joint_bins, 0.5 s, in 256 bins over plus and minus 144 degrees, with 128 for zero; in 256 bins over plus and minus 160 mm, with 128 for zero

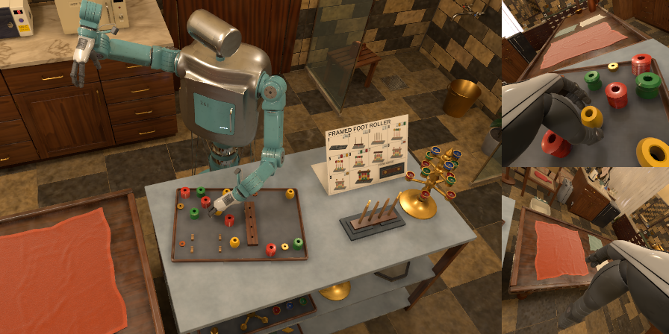R joints 122 58 -54 93 84 -115 31, 444 -363 1315, 0 0 -100, 100 0 0, 96, tips 15 -12 123, 21 106 124, 4 106 125. L joints 27 13 -1 99 46 -89 -14, 498 176 841, -18 -29 -94, -85 52 0, 49, tips 15 -15 125, 24 -78 126, 6 -78 125. Torso joints 290. Base. Camera 1449 569 2281, -64 -18 -75, -35 94 7

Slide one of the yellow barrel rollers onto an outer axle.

128 128 128 128 128 128 128 255 128 128 128 128 128 128 128 128 128 128 128 128 128 128 128 128 85 128 123 128 128 135 128 128 134 128 128 128 128 128
